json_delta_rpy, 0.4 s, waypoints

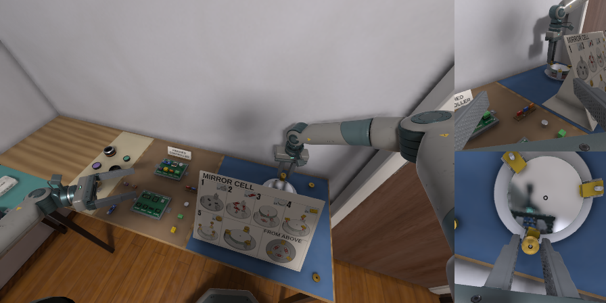R 662 -234 836, 0 0 -100, 8 100 0, 32. L 503 378 971, 43 -89 -16, -86 -46 22, 128. Base. Camera 134 6 1568, 67 3 -74, 5 -100 0

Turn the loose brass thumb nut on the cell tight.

{"right": {"position": {"x": 0.4, "y": 0.1, "z": 0.4}, "rotation": {"roll": 0.0, "pitch": 0.1, "yaw": 14.3}, "grip": 0.00}, "left": {"position": {"x": 0.1, "y": 0.2, "z": -0.1}, "rotation": {"roll": 0.1, "pitch": 0.0, "yaw": 0.0}}}
